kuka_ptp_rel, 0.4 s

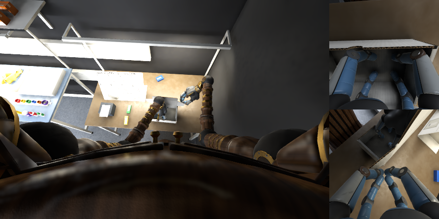R joints -6 8 13 82 27 -103 0, 547 -151 149, -16 50 -85, 98 -2 -20, 10, tips 0 -14 178, 14 0 178, 0 16 178, -14 0 178. L joints -21 -1 -5 80 0 -79 -25, 467 54 18, 0 0 -100, -63 77 0, 64, tips 0 42 176, 42 1 176, 0 -42 176, -41 1 176. Torso joints 693. Base. Head 2 69. Camera 88 0 1111, 36 1 -93, 3 -100 0

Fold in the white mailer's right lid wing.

R: PTP_REL {A1 -0.42, A2 -7.46, A3 0.52, A4 6.20, A5 8.00, A6 3.21, A7 -0.92}
R: GRIP(0.0)
R: SET_thumb({thumb_x 0.0, thumb_y 7.4, thumb_z 0.6})
R: SET_index({index_x -7.0, index_y 0.0, index_z 0.5})
R: SET_middle({middle_x 0.0, middle_y -6.5, middle_z 0.7})
R: SET_ring({ring_x 6.4, ring_y 0.1, ring_z 0.6})
L: PTP_REL {A1 0.00, A2 -0.06, A3 0.00, A4 0.09, A5 -0.01, A6 -0.01, A7 0.00}
L: GRIP(78.1)
